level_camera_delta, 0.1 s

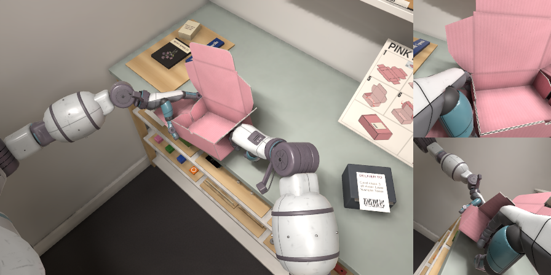R 46 885 558, -10 93 34, -64 -32 69, 10, tips 22 37 153, 29 71 152, 6 65 149. L -117 955 720, 61 58 -55, -67 0 -74, 119, tips 12 17 147, 21 -154 137, 3 -146 144. Base. Camera 1780, -6 82 56, 100 7 0

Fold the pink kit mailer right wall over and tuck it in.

R499503502501500503520t500499500i501516504m499526508 L501503503500501500500t509491504i508515509m502506503 B500500501
